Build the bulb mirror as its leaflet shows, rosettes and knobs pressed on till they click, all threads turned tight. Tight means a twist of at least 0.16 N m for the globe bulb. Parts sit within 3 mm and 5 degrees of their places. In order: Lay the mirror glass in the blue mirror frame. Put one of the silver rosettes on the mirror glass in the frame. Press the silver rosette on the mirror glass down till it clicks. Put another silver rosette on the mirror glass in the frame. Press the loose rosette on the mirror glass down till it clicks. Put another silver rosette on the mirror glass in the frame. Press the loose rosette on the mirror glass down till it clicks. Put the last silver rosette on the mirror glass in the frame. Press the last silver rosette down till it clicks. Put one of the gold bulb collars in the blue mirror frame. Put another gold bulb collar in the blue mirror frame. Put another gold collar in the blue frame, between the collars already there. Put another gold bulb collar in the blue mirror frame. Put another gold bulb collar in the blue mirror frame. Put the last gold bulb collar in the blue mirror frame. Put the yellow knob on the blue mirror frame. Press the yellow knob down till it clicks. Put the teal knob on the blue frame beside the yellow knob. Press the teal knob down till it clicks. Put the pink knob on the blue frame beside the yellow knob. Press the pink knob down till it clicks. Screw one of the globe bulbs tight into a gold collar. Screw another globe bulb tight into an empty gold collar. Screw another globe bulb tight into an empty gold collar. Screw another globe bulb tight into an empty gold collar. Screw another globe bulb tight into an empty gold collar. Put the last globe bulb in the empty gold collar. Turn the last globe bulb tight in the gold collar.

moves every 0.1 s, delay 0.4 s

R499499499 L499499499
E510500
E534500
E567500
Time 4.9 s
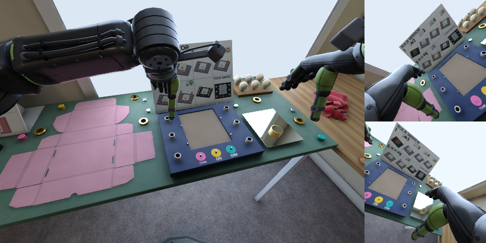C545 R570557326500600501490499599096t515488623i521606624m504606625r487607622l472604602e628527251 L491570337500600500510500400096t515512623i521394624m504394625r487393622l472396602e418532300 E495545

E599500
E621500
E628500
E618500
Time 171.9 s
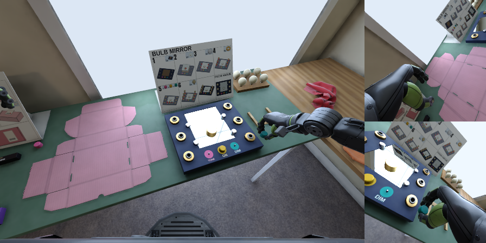C552 R580630338501600500468500595018t516529624i524563626m507563626r490543556l478541551e632561256 L379576315500600500481500402045t515483624i524423625m506423625r490460566l478461559e368545219 E500552

R478514494t500509498i500496499m500496499
R490514497
R498509498500499500500
R501504499
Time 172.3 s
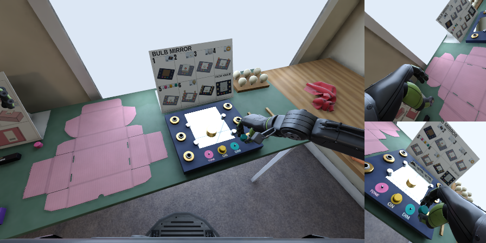C552 R558628333500600500458500591018t516529624i523563626m506562625r490543556l478541551e629564264 L379576315500600500481500402045t515483624i524423625m506423625r490460566l478461559e368545219 E500552

hold
hold
hold
hold
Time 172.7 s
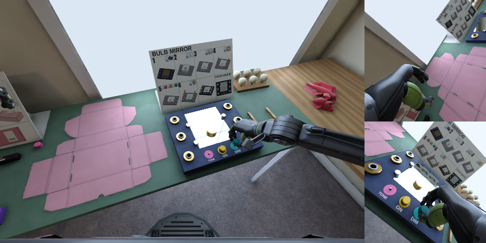C552 R554633331500600500456500590019t516529624i524563625m506563625r490543556l478541551e627568267 L379576315500600500481500402045t515483624i524423625m506423625r490460566l478461559e368545219 E500552

hold
hold
R501499500
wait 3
R503504500
R504508501
R503511500
R501511500
R501509499
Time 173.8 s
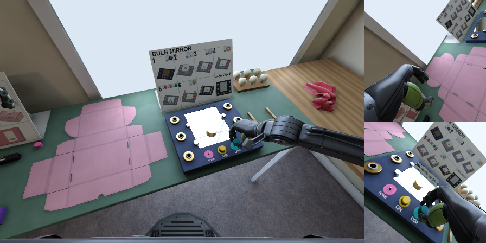C552 R554634332500600500456500590019t516529624i524563625m506563625r490543556l478541551e627568267 L379576315500600500481500402045t515483624i524423625m506423625r490460566l478461559e368545219 E500552

R501506499
R501503500
R501501500
hold
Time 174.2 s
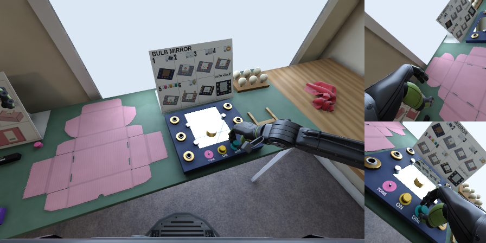C552 R555638332500600500456500590019t516529624i524563625m506563625r490543556l478541551e626569267 L379576315500600500481500402045t515483624i524423625m506423625r490460566l478461559e368545219 E500552

hold
Rt499505499i499497499m500498499
R501500500t501500500i500499500m500499500
Rt500498500i500502500m500502500
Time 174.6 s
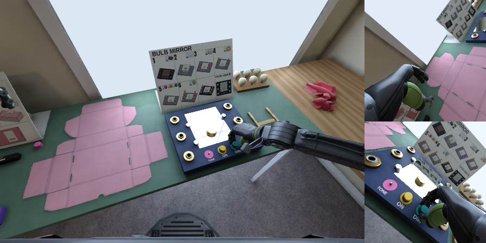C552 R555640332500600500456500590019t516529624i524563626m506563625r490543556l478541551e626570267 L379576315500600500481500402045t515483624i524423625m506423625r490460566l478461559e368545219 E500552

Rt500496500i500505500m500504500
R501494499t499493500i500509500m500509500r500499502l500499501
R500488500r500496504l501497503
R499485503t499497500i500504500m500505500r500499505l501498505
R498487507r500499503
R495492514r500501505
R493498519l500500502
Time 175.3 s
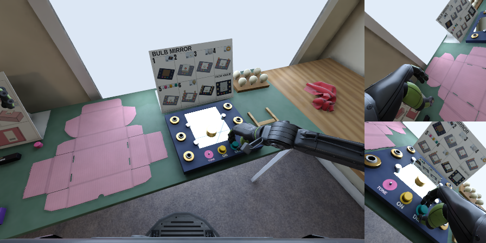C552 R555639332500600500456500590028t516525625i524568626m506567625r490543556l478541551e626570267 L379576315500600500481500402045t515483624i524423625m506423625r490460566l478461559e368545219 E500552

R496503513
R499506504r500500502l500500502
R501507499
R501507498r500499501l501500502
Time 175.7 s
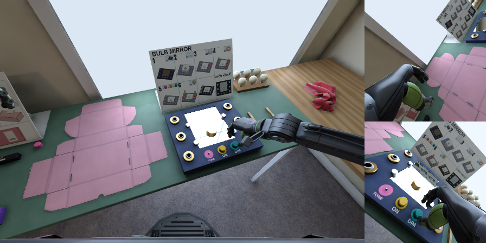C552 R554634336500600500456500590035t515522625i524572626m506572626r490541561l479539556e625569270 L379576315500600500481500402045t515483624i524423625m506423625r490460566l478461559e368545219 E500552

R502510498r500499501
R502512499l500500501
R502513499t501500500
hold
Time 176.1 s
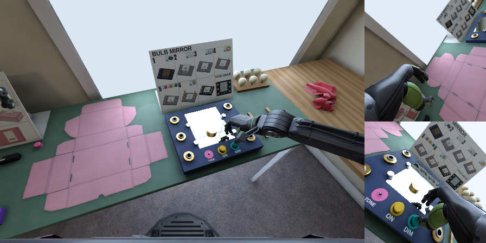C552 R552636339500600500456500590036t515521625i524572626m506572626r490541565l478539558e623571272 L379576315500600500481500402045t515483624i524423625m506423625r490460566l478461559e368545219 E500552

Rt501502500
hold
R502510498 L501500502t500495500i500505500m500505500
R502505498 L499503503500496500500
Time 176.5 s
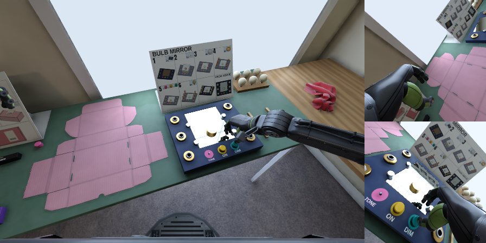C552 R552636340500600500456500590036t514521624i524572626m506572626r490540566l479539559e623571274 L379576315500600500481500402045t515483624i524423625m506423625r490460566l478461559e368545220 E500552

R502499498t502502501e502497498 L496507504500491500500
R503491499e503492498 L491514505500483500500t500496500i500501500r500500499
R505481498t501495501i500505500m501505500 L486521506500476500500t500499500i500501500r499500500
R516472494501502500500 L483525507500472500500t500497500i500502500m500502500r500500499
R528466490501503500500t499495500 L482527507500470500500t500501500i500501500m500501500r500500501
